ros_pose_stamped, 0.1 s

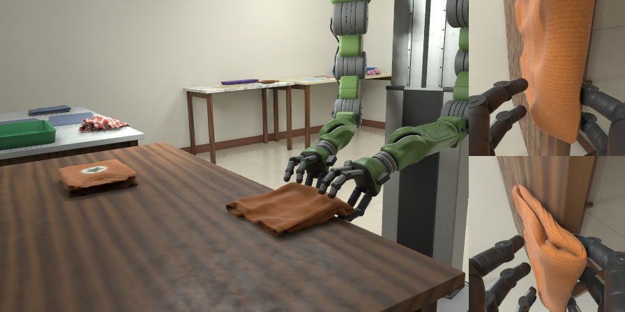R 597 -2 805, 91 19 -38, -40 8 -91, 48, tips 18 -33 147, 18 31 147, -18 31 147, -18 -28 146. L 627 128 805, 88 -24 -41, -40 9 -91, 46, tips 19 33 147, 18 -30 147, -18 -33 147, -18 33 147. Base. Camera 1412 690 1156, -64 -73 -24, -75 66 -5
right_pose: {position: {x: 0.5973, y: -0.0024, z: 0.8050}, orientation: {x: -0.599, y: 0.576, z: -0.315, w: 0.459}}
right_gripper: {position: 0.0478}
right_thumb: {thumb_x: 0.0184, thumb_y: -0.0327, thumb_z: 0.1465}
right_index: {index_x: 0.0184, index_y: 0.0311, index_z: 0.1469}
right_middle: {middle_x: -0.0184, middle_y: 0.0307, middle_z: 0.1467}
right_ring: {ring_x: -0.0184, ring_y: -0.0283, ring_z: 0.1463}
left_pose: {position: {x: 0.6271, y: 0.1278, z: 0.8045}, orientation: {x: -0.516, y: 0.662, z: -0.437, w: 0.324}}
left_gripper: {position: 0.0463}
left_thumb: {thumb_x: 0.0186, thumb_y: 0.0328, thumb_z: 0.1466}
left_index: {index_x: 0.0184, index_y: -0.0296, index_z: 0.1467}
left_middle: {middle_x: -0.0184, middle_y: -0.0328, middle_z: 0.1470}
left_ring: {ring_x: -0.0184, ring_y: 0.0327, ring_z: 0.1470}
base: {forward: 0.0000, left: 0.0000, turn_left: 0.000}

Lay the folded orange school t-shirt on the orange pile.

right_pose: {position: {x: 0.5968, y: -0.0028, z: 0.8056}, orientation: {x: -0.598, y: 0.576, z: -0.315, w: 0.459}}
right_gripper: {position: 0.0390}
right_thumb: {thumb_x: 0.0184, thumb_y: -0.0277, thumb_z: 0.1465}
right_index: {index_x: 0.0184, index_y: 0.0261, index_z: 0.1469}
right_middle: {middle_x: -0.0184, middle_y: 0.0257, middle_z: 0.1467}
right_ring: {ring_x: -0.0184, ring_y: -0.0248, ring_z: 0.1464}
left_pose: {position: {x: 0.6270, y: 0.1277, z: 0.8047}, orientation: {x: -0.516, y: 0.662, z: -0.437, w: 0.323}}
left_gripper: {position: 0.0376}
left_thumb: {thumb_x: 0.0186, thumb_y: 0.0278, thumb_z: 0.1466}
left_index: {index_x: 0.0184, index_y: -0.0246, index_z: 0.1467}
left_middle: {middle_x: -0.0184, middle_y: -0.0268, middle_z: 0.1470}
left_ring: {ring_x: -0.0184, ring_y: 0.0267, ring_z: 0.1470}
base: {forward: 0.0002, left: 0.0000, turn_left: 0.000}
